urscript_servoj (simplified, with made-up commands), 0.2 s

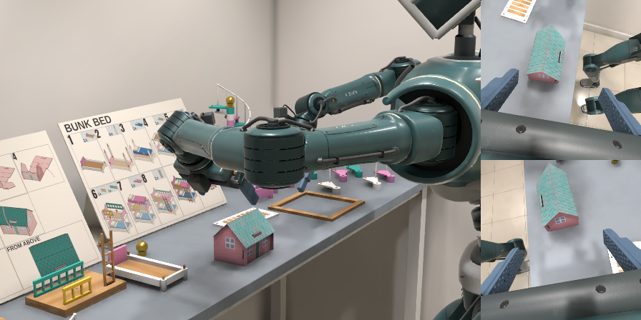R joints 88 57 -98 116 -74 40 -32, 430 -90 931, 13 69 -71, 98 -18 1, 110. L joints 91 60 -95 100 -48 67 -71, 440 168 973, -12 -70 -71, -98 17 0, 110. Torso joints 362. Base. Camera -176 1537 1409, 38 -89 -24, -92 -39 0
right: servoj([1.5283, 0.9981, -1.7172, 2.0264, -1.2956, 0.6994, -0.5607])
right: rq_move(0)
left: servoj([1.5930, 1.0506, -1.6537, 1.7403, -0.8367, 1.1635, -1.2407])
left: rq_move(0)
set_torso([0.362])
set_base([0.000, 0.000, 0.0000])

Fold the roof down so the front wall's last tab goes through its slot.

halt
